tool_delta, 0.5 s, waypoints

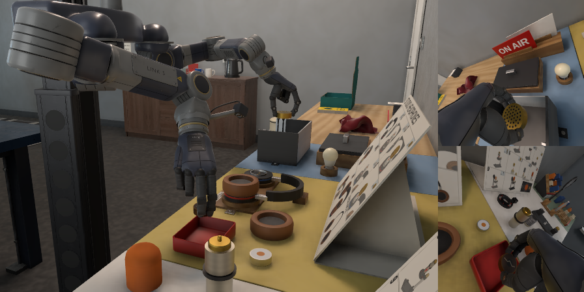R -27 294 666, 0 100 1, 14 1 -99, 32, tips 15 23 124, 23 69 126, 6 70 125, -10 42 56, -22 42 50. L 219 207 1230, 0 100 0, -98 0 -20, 44, tips 16 -17 124, 24 -76 125, 7 -77 125, -10 -43 56, -22 -42 51. Base. Camera 373, 0 26 97, 100 -1 0

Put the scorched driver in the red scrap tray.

R499502514499500501485t502525493i498487497m500487496r500500500l500500500 L500500500500500500485t504458485i498521495m499522493r500501501l500500500 B500500500
